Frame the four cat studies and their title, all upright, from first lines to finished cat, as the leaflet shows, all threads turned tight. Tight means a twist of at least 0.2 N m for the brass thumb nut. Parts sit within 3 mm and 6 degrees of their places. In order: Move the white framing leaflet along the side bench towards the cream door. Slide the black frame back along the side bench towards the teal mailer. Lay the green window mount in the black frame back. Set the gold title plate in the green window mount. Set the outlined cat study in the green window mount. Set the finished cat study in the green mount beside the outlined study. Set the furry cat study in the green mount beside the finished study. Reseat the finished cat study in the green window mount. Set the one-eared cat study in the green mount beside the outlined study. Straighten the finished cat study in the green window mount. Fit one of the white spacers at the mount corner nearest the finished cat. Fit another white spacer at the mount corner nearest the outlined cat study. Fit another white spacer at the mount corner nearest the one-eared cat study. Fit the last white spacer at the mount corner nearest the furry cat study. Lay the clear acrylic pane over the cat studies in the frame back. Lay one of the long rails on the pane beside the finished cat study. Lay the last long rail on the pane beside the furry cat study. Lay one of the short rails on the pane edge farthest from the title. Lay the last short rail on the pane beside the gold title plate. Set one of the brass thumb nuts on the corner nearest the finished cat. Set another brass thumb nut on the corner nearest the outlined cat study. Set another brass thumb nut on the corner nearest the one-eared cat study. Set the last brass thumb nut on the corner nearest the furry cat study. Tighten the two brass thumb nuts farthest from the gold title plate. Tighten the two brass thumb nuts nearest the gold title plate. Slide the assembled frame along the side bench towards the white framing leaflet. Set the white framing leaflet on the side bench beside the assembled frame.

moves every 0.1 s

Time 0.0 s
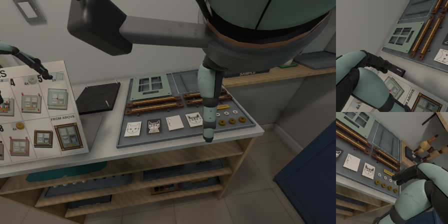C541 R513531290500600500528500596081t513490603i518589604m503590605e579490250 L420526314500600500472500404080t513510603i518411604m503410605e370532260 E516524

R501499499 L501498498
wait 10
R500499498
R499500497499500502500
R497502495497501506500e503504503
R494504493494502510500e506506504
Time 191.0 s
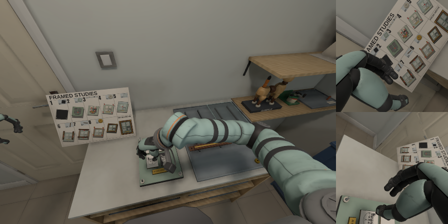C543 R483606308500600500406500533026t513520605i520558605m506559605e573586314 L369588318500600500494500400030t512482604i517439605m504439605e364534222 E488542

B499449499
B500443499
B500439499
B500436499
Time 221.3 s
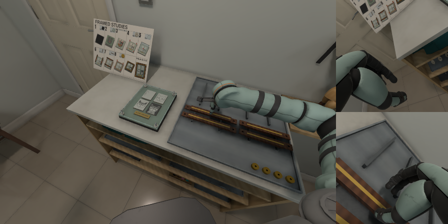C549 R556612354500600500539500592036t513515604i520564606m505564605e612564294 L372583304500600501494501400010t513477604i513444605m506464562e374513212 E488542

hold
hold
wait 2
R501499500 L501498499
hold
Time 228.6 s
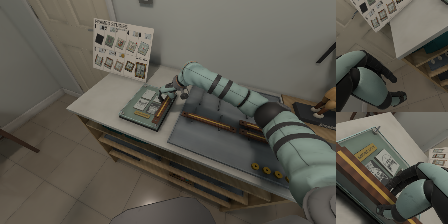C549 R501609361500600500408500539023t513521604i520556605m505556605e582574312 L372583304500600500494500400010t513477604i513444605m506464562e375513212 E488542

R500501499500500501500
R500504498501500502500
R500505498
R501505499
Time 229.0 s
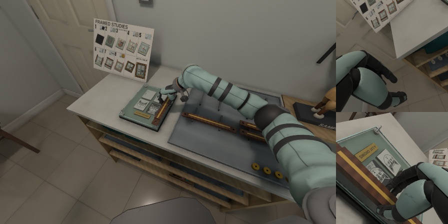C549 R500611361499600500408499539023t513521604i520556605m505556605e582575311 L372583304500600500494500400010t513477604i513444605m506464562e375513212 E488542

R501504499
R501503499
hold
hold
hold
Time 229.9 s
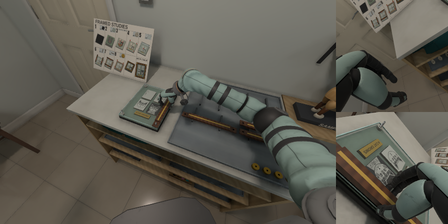C549 R501615361499600500408499539023t513521604i520556605m505556605e582578310 L372583304500600500494500400010t513477604i513444605m506464562e375513212 E488542

hold
hold
hold
R501498499500499500500t502510498i499494499m500495499
R501499499500498500500t501500500i500500501m500499500
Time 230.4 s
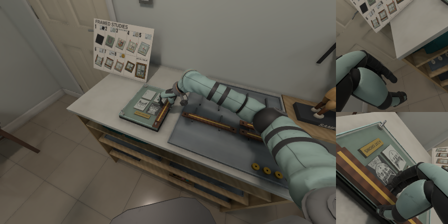C549 R501616361499600500408499538023t513521604i520556606m505557605e582578310 L372583304500600500494500400010t513477604i513444605m506464562e375513212 E488542

R501498499500498500500t500499500i500501500m500501500
R501498499500498500500t500499500i500501500m500502500
R501498499500498500500t500499499i500502499m500503499
R501497499500498500500t500498500i500503500m500503500
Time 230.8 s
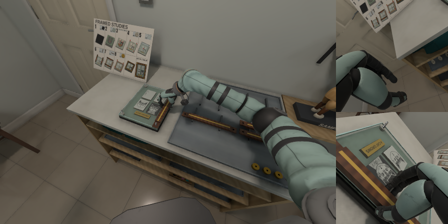C549 R501616361499600500407499536027t513519605i520558606m505558605e581578310 L372583304500600500494500400010t513477604i513444605m506464562e375513212 E488542

R501491499500501500500t500495500i500506500m500505500
R501485499500504500500t500496500i500505500
R501480499500504500500t500498500
R501476499
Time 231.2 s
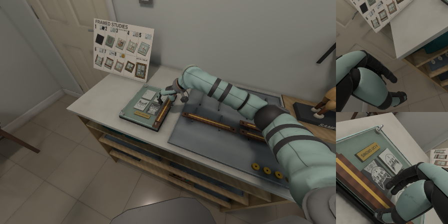C549 R501611361499600500408499539036t513515604i520564606m505563605e582575311 L372583304500600500494500400010t513477604i513444605m506464562e375513212 E488542

R501478499
R501483499
R501490499
hold
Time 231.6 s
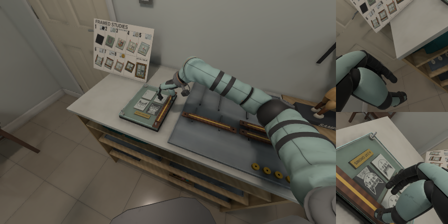C549 R501604361499600500408499539036t513515604i520564606m505564605e583571312 L372583304500600500494500400010t513477604i513444605m506464562e375513212 E488542

R501498499
hold
hold
B502506494
B504515484
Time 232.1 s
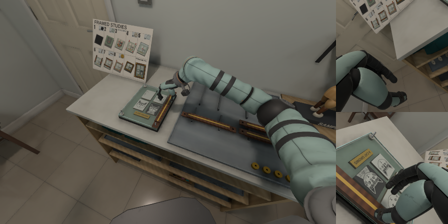C549 R500603361498600500408499539036t513515604i520564606m505564605e581571313 L372582304500600501494501400010t513477604i513444605m506464562e374513211 E488542

B507526473
B511536463
B515545454
B517551446
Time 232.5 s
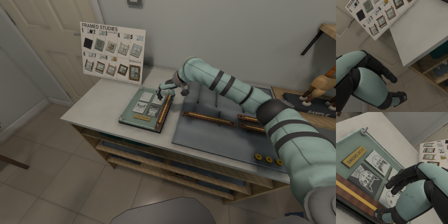C549 R500604361499600500408499539036t513515604i520564606m505564605e581571313 L372582304500600501494501400010t513477604i513444605m506464562e373513213 E488542

B518556440
B520560437
B521562435
B521561435
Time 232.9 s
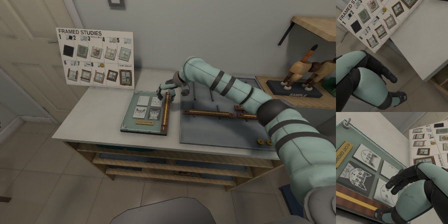C549 R501604361499600500408499539036t513515604i520564606m505564605e583571315 L372583304500600500494500400010t513477604i513444605m506464562e378513209 E488542

B520560436
B519556441
B517551447
L504497499 B514543455
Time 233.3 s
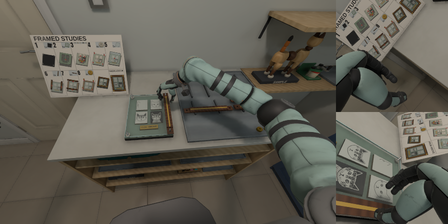C549 R501604361499600500408499539036t513515604i520564606m505564605e585571313 L373583304501600500494500400010t513477604i513444605m506464562e379513210 E488542

B510534463
B507524474
B504514485
hold
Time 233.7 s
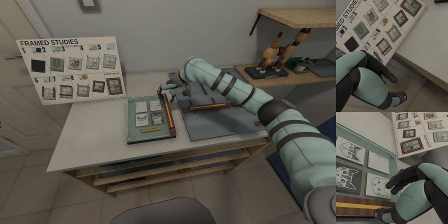C549 R502604361499600500408499539036t513515604i520564606m505564605e585571312 L373583304501600500494500400010t513477604i513444605m506464562e377512212 E488542

hold
hold
hold
hold
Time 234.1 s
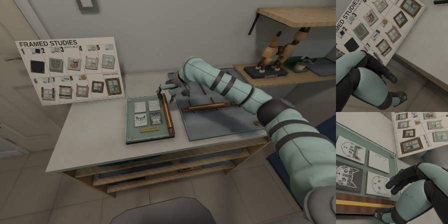C549 R500604361499600500408499539036t513515604i520564606m505564605e582571312 L372582304500600500494500400010t513477604i513444605m506464562e374513212 E488542

hold
hold
hold
hold
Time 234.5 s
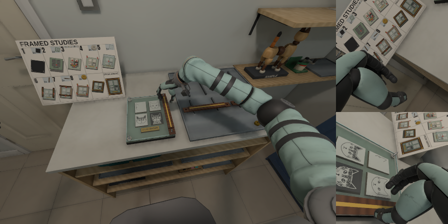C549 R501604361499600500408499539036t513515604i520564606m505564605e583571312 L372583304500600500494500400010t513477604i513444605m506464562e375513212 E488542

R512499500500506500500
R524499501500512500500
R536499503500518500500
R545499504500523500500
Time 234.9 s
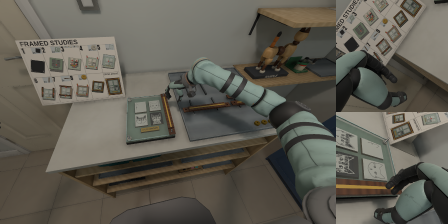C549 R510604362499600500416499554036t513515604i520564606m505564605e590570309 L372583304500600500494500400010t513477604i513444605m506464562e375513212 E488542

R550499504500526500500
R551499504500526500500
R550499504499526499500
R549499504499526499500
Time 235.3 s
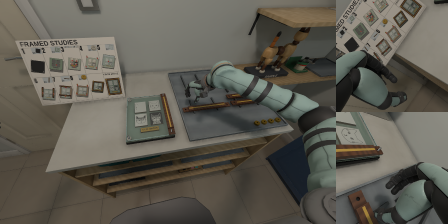C549 R534604364499600500447500585036t513515604i520564606m505564605e604566301 L372583304500600500494500400010t513477604i513444605m506464562e375513212 E488542

R547499504500525499500
R545500504500523499500
R538505503500520500500
R530511502500516500500
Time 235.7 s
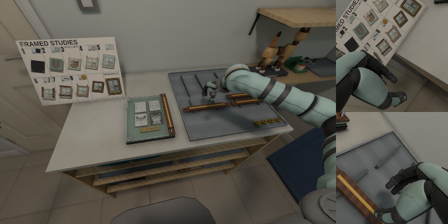C549 R552606366499600500478500597036t513515604i520564606m505564605e613562294 L372583304500600500494500400010t513477604i513444605m506464562e375513212 E488542

R517517501500509499500
R506519500
R500512499
hold
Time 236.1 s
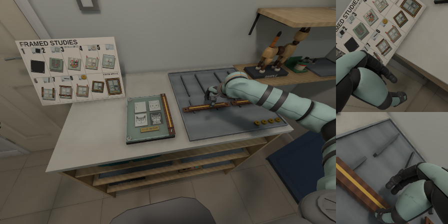C549 R555612366500600500483500598036t513515604i520564606m505564605e614565292 L372583304500600500494500400010t513477604i513444605m506464562e375513212 E488542

R500499499
hold
R500500499
R500505499
R500510499
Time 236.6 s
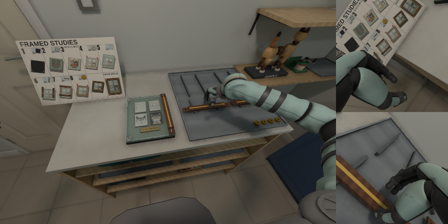C549 R555614366500600500482500598036t513515604i520564606m505564605e613566292 L372583304500600500494500400010t513477604i513444605m506464562e375513212 E488542

R500512499
R500511499
R500509499
R500506499
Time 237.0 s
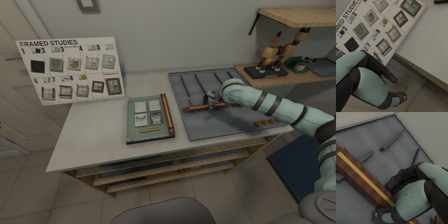C549 R554619366500600500482500598036t513515604i520564606m505564605e613569292 L372583304500600500494500400010t513477604i513444605m506464562e375513212 E488542

hold
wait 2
Rt500506500i500494500m500495500
hold
Ri500494500m500495500
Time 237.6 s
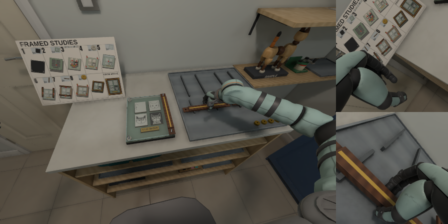C549 R554620366500600500482500598029t513519604i520560606m505560605e613569292 L372583304500600500494500400010t513477604i513444605m506464562e375513212 E488542

Rt500504500i500494500m500495500
Rt500499500m500495500
Rt500501500i500498500m500499500
Rt500510498i500496499m500497499
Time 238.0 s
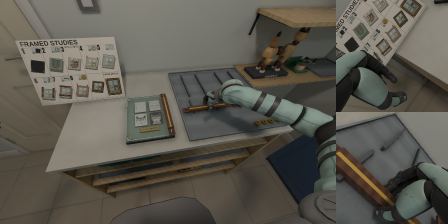C549 R554620366500600500482500598026t513518605i520556606m505557606e613569292 L372583304500600500494500400010t513477604i513444605m506464562e375513212 E488542

Rt501519495i499493497m500495497
Rt502522493i499490496m500492496
hold
R501493499t502521494i498488497m499490497
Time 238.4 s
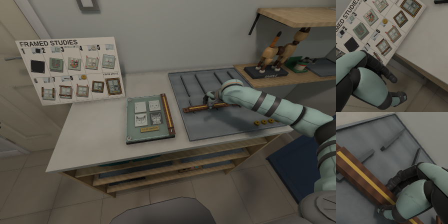C549 R554620366500600500482500598023t513522604i520557605m506557605e613569291 L372583304500600500494500400010t513477604i513444605m506464562e375513212 E488542

R501481499t502520494
R499471499
R498465499500499501500
R491468497500495500500
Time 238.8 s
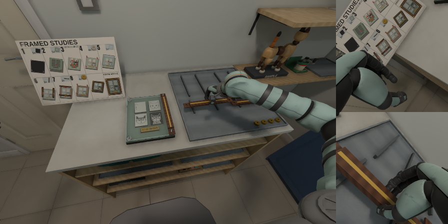C549 R554611366500600500482500598023t513521604i519556606m505557605e614564292 L372583304500600500494500400010t513477604i513444605m506464562e375513212 E488542

R477476494500489500500
R467486493500485500500
R462494492500483500500
R461497491500481500500
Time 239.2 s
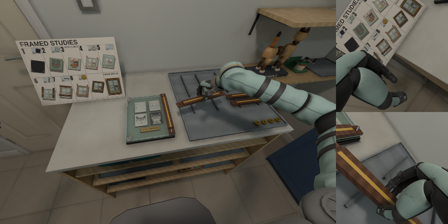C549 R543603364500600500465500594023t513521604i519556606m505557605e609563297 L372583304500600500494500400010t513477604i513444605m506464562e375513212 E488542

R461498491500481501500
R461498491500482501500
R461499490500482500500
R462499491500482500500
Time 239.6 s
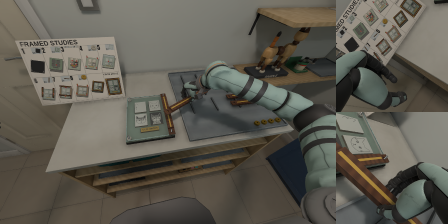C549 R523603360500600500438500578023t513521604i519556606m505557605e601567303 L372583304500600500494500400010t513477604i513444605m506464562e375513212 E488542

R461498491500481501500
R461498491500481501500
R461498491500482501500
R462498491500482500500
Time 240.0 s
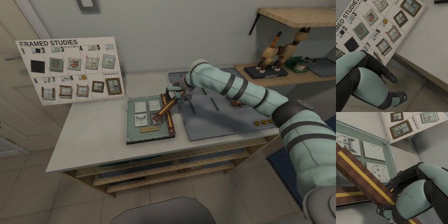C549 R506603356500600500418500557023t513521604i519556606m505557605e590569310 L372583304500600500494500400010t513477604i513444605m506464562e375513212 E488542

R462499491500482500500
R461498491500482501500
R461498491500482501500
R462498490501482501500
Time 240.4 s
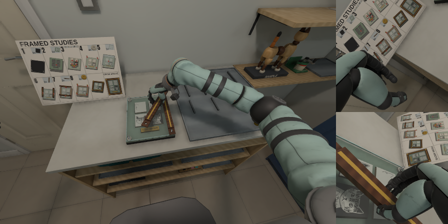C549 R488603353500600499405500533023t513521604i519556606m505557605e575570315 L372583304500600500494500400010t513477604i513444605m506464562e375513212 E488542

R462498491501481500500
R462498491500481500500
R462498491500482501500
R462499491500482501500
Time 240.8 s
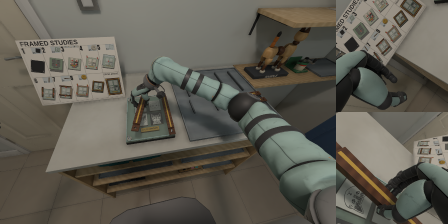C549 R473603350500600499400500508023t513521604i519556606m505557605e558570317 L372583304500600500494500400010t513477604i513444605m506464562e375513212 E488542

R462501491500482500500
R470507492501486500500
R484515495501492501500
R495514498
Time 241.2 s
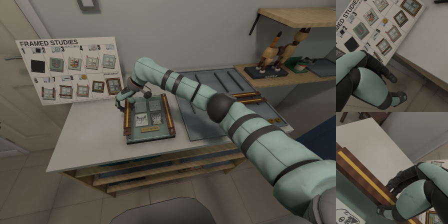C549 R458607347500600499401500483023t513521604i519556606m505557605e543570316 L373583304500600500494500400010t513477604i513444605m506464562e376513212 E488542

R501506499
R502500499500500500500
hold
hold
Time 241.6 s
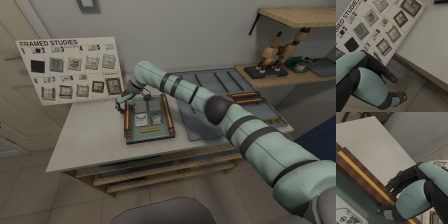C549 R457609347500600499402500483023t513521604i519556606m505557605e542571315 L373583304500600500494500400010t513477604i513444605m506464562e375513212 E488542

Rt504520494
hold
hold
Rt501521493
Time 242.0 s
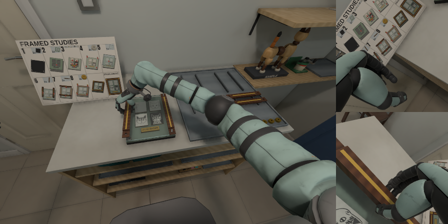C549 R458609347500600499401500483023t515521604i519556606m505556605e542571316 L373583304500600500494500400010t513477604i513444605m506464562e375513212 E488542

Rt499521493
Rt498521493
hold
hold
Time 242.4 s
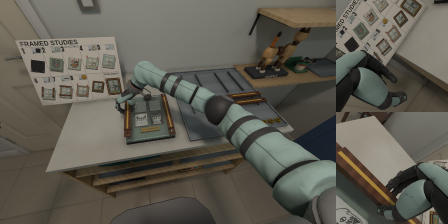C549 R458609347500600499401500483022t512521604i519556606m505557605e542571316 L373583304500600500494500400010t513477604i513444605m506464562e375513212 E488542

hold
hold
hold
hold
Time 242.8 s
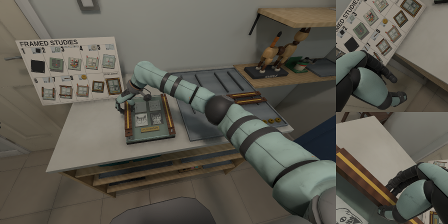C549 R458609347500600499401500483022t511521604i519556606m505557606e542571316 L373583304500600500494500400010t513477604i513444605m506464562e375513212 E488542

R502499498501501501500
R502500498501502502500
R502500498501503502500
R502501498501503502500
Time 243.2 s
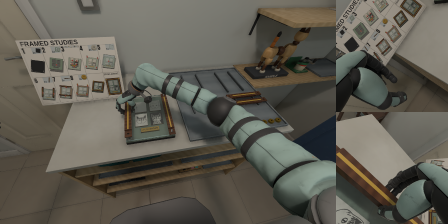C549 R458610347498600501401498486022t511521604i519556606m505557606e544573315 L373583304500600500494500400010t513477604i513444605m506464562e375513212 E488542

R501502498
R501504499
R501505499
R501504499
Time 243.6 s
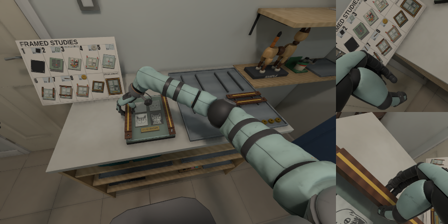C549 R458612347497600501401497487022t511521604i519556606m505557606e545574315 L373583304500600500494500400010t513477604i513444605m506464562e375513212 E488542

R501502499
hold
hold
hold
R501502499
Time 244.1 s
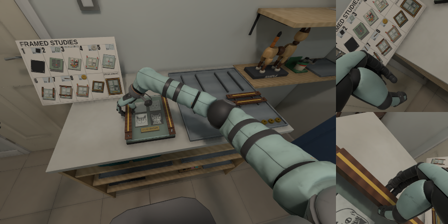C549 R458613347497600501401497487022t511521604i519556606m505557606e544575315 L373583304500600500494500400010t513477604i513444605m506464562e375513212 E488542

R500505499
R500505499
R501504499
R501502499
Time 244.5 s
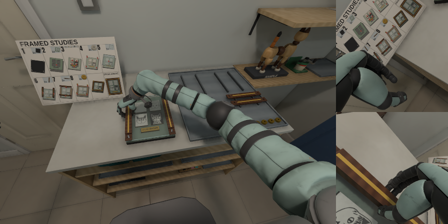C549 R457615347497600501401497487022t511521604i519556606m505557606e544576314 L373583304500600500494500400010t513477604i513444605m506464562e375513212 E488542

hold
hold
Rt503516496i499491498m500493498
R501498499500498500500t501505499i500497499m500497499
Rt500499500i500501500m500501500
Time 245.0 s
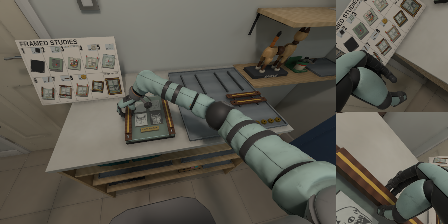C549 R457616347497600501401497487023t511521604i519556606m505557606e543576314 L373583304500600500494500400010t513477604i513444605m506464562e375513212 E488542

R501498499500498501500t499499500i500501500m500501500
R501498499500498501500t499499500i500502500m500502500
R501496499500498500500t500498500i500502500m500503500
R502486499t500495500i500506500m500506500
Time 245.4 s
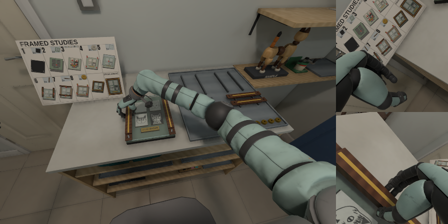C549 R457616347497600501402497483028t511518605i520558606m505559606e543576314 L373583304500600500494500400010t513477604i513444605m506464562e375513212 E488542

R504475499t501495500
R515472503500504500500t501497500
R528475507500508500500t501500500
R542484511500511500500
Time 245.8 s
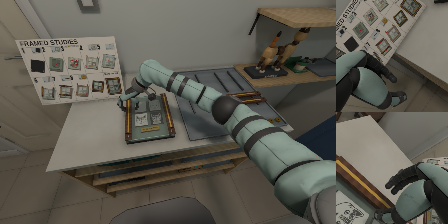C549 R463605348497600501401497489037t512514605i520564606m505564606e550572317 L373583304500600500494500400010t513477604i513444605m506464562e375513212 E488542

R550494513499514500500m501500499
R553498514499515500500
R553499514499515500500
R553499514499515500500
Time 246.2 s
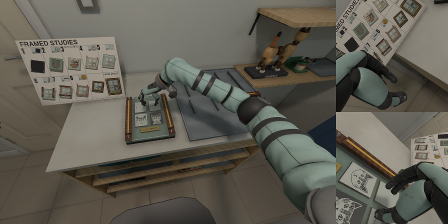C549 R485604354497600501401497511036t512515605i520564606m505564605e571573315 L372583304500600500494500400010t513477604i513444605m506464562e375513212 E488542

R553499514499515499500
R553498514499515499500
R553499514499515500500
R552499514500515500500
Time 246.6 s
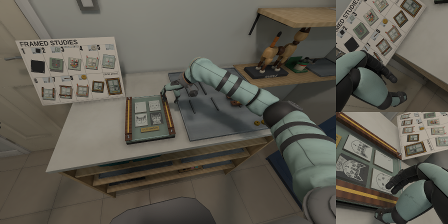C549 R508604361497600501406497534036t512515605i520564606m506564605e589571309 L372583304500600500494500400010t513477604i513444605m506464562e375513212 E488542

R553499514500515499500
R553499514499515499500e527497484
R552499514499515499500
R552499514500515499500
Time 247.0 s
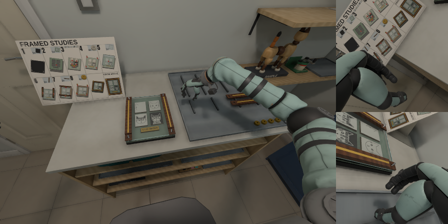C549 R531604367498600500416498554036t512515605i520564606m506564605e601569302 L372583304500600500494500400010t513477604i513444605m506464562e375513212 E488542

R552499514500515500500
R552498514500515500500
R552498514500515499500
R553499514500516499500
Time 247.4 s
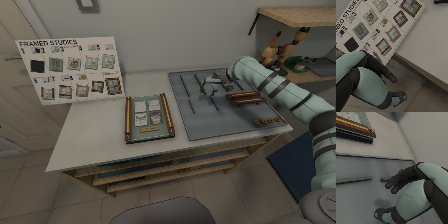C549 R554604373498600500431499572036t512515605i520564606m506564605e610566295 L372583304500600500494500400010t513477604i513444605m506464562e375513212 E488542

R553499514500516499500
R552498514500515499500
R552499514500515499500
R552499514500515499500
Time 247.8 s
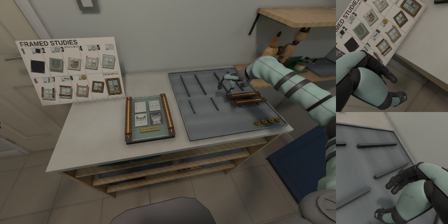C549 R577604380499600500450500586036t512515605i520564606m506564605e615563291 L372583304500600500494500400010t513477604i513444605m506464562e374513212 E488542

R552498514500515499500
R551498514500515499500
R550500514500515499500
R548504513500515499500
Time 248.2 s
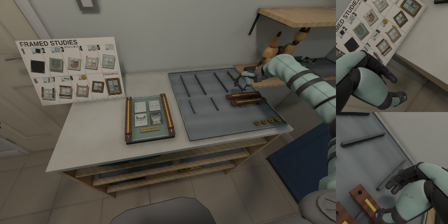C549 R600604386499600499470500596036t512515605i520564606m506564605e614561292 L372583304500600500494500400010t513477604i513444605m506464562e374513212 E488542

R541509511501513499500
R524516506501507499500
R508520502
R501513500500501499500
